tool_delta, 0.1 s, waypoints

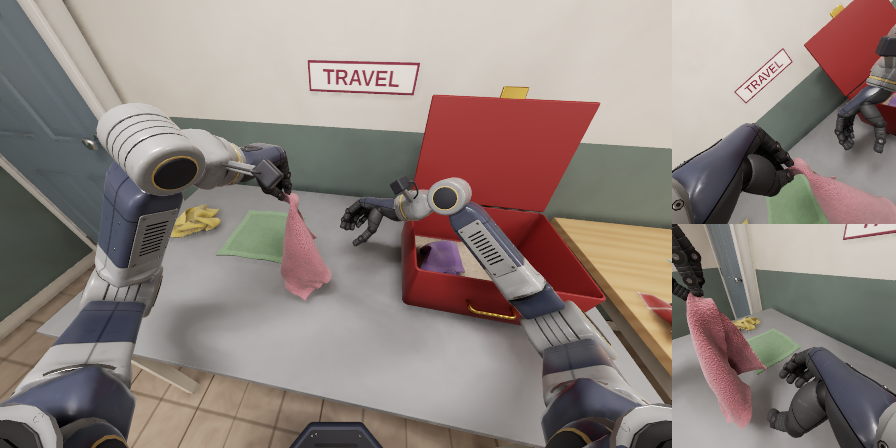R 38 394 402, -59 77 -24, -41 -3 91, 46, tips 15 16 124, 21 77 125, 4 78 125, -13 78 121, -28 79 109. L -107 254 378, 11 94 32, -32 34 -88, 0, tips 14 -39 124, 21 -53 126, 2 -49 126, -13 -47 122, -28 -49 109. Base. Head 0 42. Camera 1405, 0 67 74, 100 0 0

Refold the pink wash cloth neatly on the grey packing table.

R507524507502513500500t500500500i500500500m500500500r500500500l500500500 L500501500499500500500t506464481i498523489m503510494l500500500 B500499500 E503500
